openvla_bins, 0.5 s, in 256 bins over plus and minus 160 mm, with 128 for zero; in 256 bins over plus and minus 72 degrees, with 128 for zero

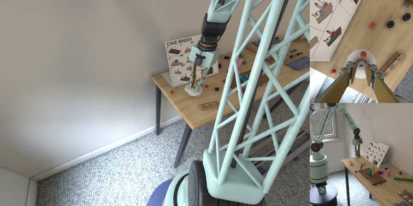R 247 -107 814, -1 68 73, 73 50 -46, 27. Base. Camera 608, 0 -68 -73

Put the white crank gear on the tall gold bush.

191 99 128 128 83 81 24 128 128 128
